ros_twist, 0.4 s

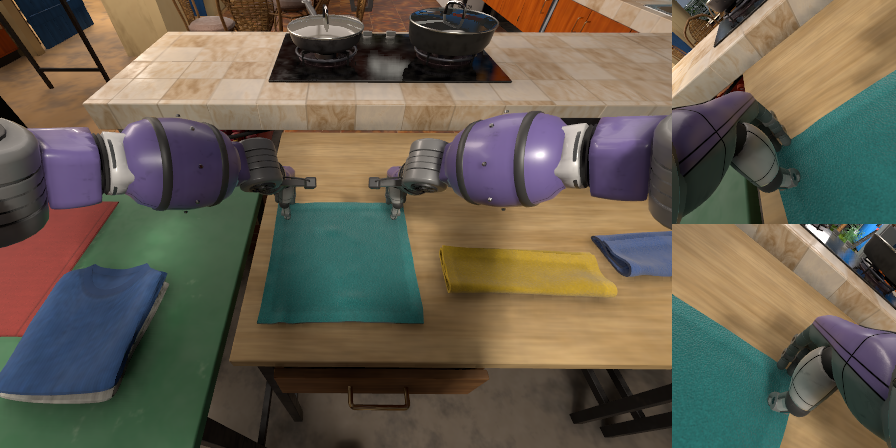R 643 -129 823, 0 0 -100, 100 0 0, 32, tips 15 23 124, 21 70 125, 4 70 125, -13 71 121. L 643 110 823, 0 1 -100, -100 0 0, 32, tips 15 -23 124, 21 -70 126, 4 -70 126, -13 -70 121. Base. Head 0 49. Camera 167 0 1305, 66 0 -75, 0 -100 0

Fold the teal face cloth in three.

right_twist: {linear: {x: 0.001, y: 0.001, z: -0.005}, angular: {x: 0.00, y: 0.00, z: 0.00}}
right_gripper: {position: 0.032}
right_thumb: {thumb_x: 0.000, thumb_y: 0.000, thumb_z: 0.000}
right_index: {index_x: 0.000, index_y: 0.000, index_z: 0.000}
right_middle: {middle_x: 0.000, middle_y: 0.000, middle_z: 0.000}
right_ring: {ring_x: 0.000, ring_y: 0.000, ring_z: 0.000}
left_twist: {linear: {x: 0.000, y: 0.000, z: -0.003}, angular: {x: 0.00, y: 0.00, z: 0.00}}
left_gripper: {position: 0.032}
left_thumb: {thumb_x: 0.000, thumb_y: 0.000, thumb_z: 0.000}
left_index: {index_x: 0.000, index_y: 0.000, index_z: 0.000}
left_middle: {middle_x: 0.000, middle_y: 0.000, middle_z: 0.000}
left_ring: {ring_x: 0.000, ring_y: 0.000, ring_z: 0.000}
cmd_vel: {linear: {x: 0.000, y: 0.000}, angular: {z: 0.000}}
head: {pan: 0.00, tilt: 0.00}
